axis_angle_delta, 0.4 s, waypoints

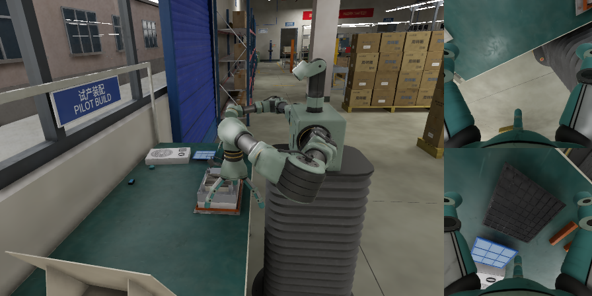R 410 -514 890, 0 0 -100, 0 100 0, 142, tips 0 -97 137, 83 48 138, -83 48 137. L 327 344 1047, -1 0 -100, 6 -100 0, 142, tips 0 99 136, 86 -50 135, -86 -49 136. Base. Camera 254 1142 1545, 13 -92 -36, -99 -12 -3

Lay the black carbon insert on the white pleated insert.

right position: -0.1 0.2 -4.0; rotation: -0.92 -0.30 -0.25 0.2; index: 0.0 0.0 0.0; middle: 0.0 0.0 0.0
left position: 0.0 0.0 0.0; thumb: 0.0 0.0 0.0; index: 0.0 0.0 0.0; middle: 0.0 0.0 0.0
base: 0.0 0.0 0.0
